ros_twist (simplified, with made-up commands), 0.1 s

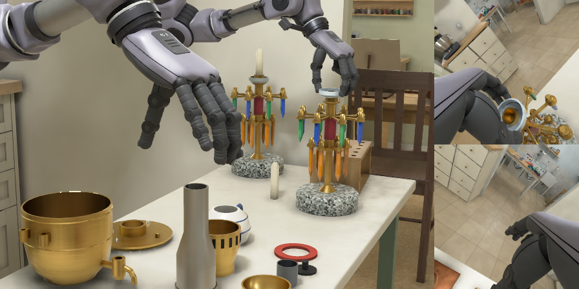R 600 -440 332, 0 0 -100, 100 0 0, 96, tips 15 -12 123, 26 105 124, 5 106 125, -16 106 122, -40 102 103. L 496 405 290, -1 1 -100, -97 23 1, 52, tips 15 -13 124, 23 -80 126, 5 -80 125, -12 -42 56, -28 -39 51. Base. Camera 989 -1107 506, -45 86 -22, 88 47 1

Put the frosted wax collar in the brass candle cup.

right_twist: {linear: {x: 0.000, y: 0.000, z: 0.000}, angular: {x: 0.00, y: 0.00, z: 0.00}}
right_gripper: {position: 0.096}
right_thumb: {thumb_x: 0.000, thumb_y: 0.000, thumb_z: 0.000}
right_index: {index_x: 0.000, index_y: 0.000, index_z: 0.000}
right_middle: {middle_x: 0.000, middle_y: 0.000, middle_z: 0.000}
right_ring: {ring_x: 0.000, ring_y: 0.000, ring_z: 0.000}
right_little: {little_x: 0.000, little_y: 0.000, little_z: 0.000}
left_twist: {linear: {x: 0.000, y: -0.002, z: -0.028}, angular: {x: 0.00, y: 0.00, z: 0.00}}
left_gripper: {position: 0.038}
left_thumb: {thumb_x: 0.000, thumb_y: 0.000, thumb_z: 0.000}
left_index: {index_x: 0.000, index_y: 0.000, index_z: 0.000}
left_middle: {middle_x: 0.000, middle_y: 0.000, middle_z: 0.000}
left_ring: {ring_x: 0.000, ring_y: 0.000, ring_z: 0.000}
left_little: {little_x: 0.000, little_y: 0.000, little_z: 0.000}
cmd_vel: {linear: {x: 0.000, y: 0.000}, angular: {z: 0.00}}
